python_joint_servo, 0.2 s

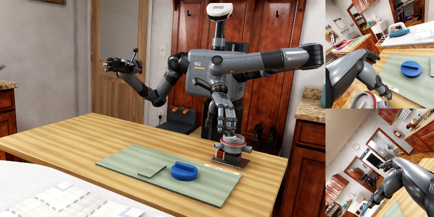R joints -13 30 28 131 -103 35 -120, 494 -260 337, 57 82 5, 81 -58 8, 96, tips 17 -13 122, 29 106 123, 6 107 125, -18 107 121. L joints 87 81 -82 125 -127 90 -59, 523 233 158, 27 -1 -96, -60 -78 -17, 96, tips 17 13 122, 29 -106 123, 6 -107 125, -18 -107 121. Torso joints 647. Base. Camera 1419 617 455, -80 -55 -24, -58 81 6
right.servo_j([-0.222, 0.530, 0.483, 2.283, -1.806, 0.619, -2.091])
right.gripper.move(0.096)
right.move_thumb(0.017, -0.013, 0.122)
right.move_index(0.029, 0.106, 0.123)
right.move_middle(0.006, 0.107, 0.125)
right.move_ring(-0.018, 0.107, 0.121)
left.servo_j([1.514, 1.420, -1.432, 2.182, -2.219, 1.571, -1.037])
left.gripper.move(0.096)
left.move_thumb(0.017, 0.013, 0.122)
left.move_index(0.029, -0.106, 0.123)
left.move_middle(0.006, -0.107, 0.125)
left.move_ring(-0.018, -0.107, 0.121)
torso.move(0.647)
base.move(0.000, 0.000, 0.000)

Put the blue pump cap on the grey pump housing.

right.servo_j([-0.221, 0.530, 0.483, 2.282, -1.805, 0.619, -2.093])
left.servo_j([1.485, 1.361, -1.454, 2.128, -2.381, 1.457, -1.074])
left.move_ring(-0.018, -0.106, 0.121)
